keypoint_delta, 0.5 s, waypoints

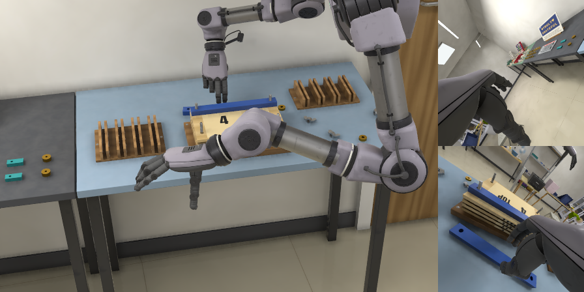R -26 1196 1914, 2 100 2, 0 2 -100, 41, tips 15 19 124, 23 75 126, 5 76 126, -11 40 66, -27 38 59. L -134 954 1149, -41 89 -22, 90 36 -23, 96, tips 15 12 123, 26 -105 124, 5 -106 125, -16 -106 122, -40 -102 103. Base. Camera 1264, -2 59 81, 100 3 0

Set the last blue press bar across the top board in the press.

R505530500499501500497499491t500500500i500499500m500499500r500500500l500500500 L500500500 B500500500
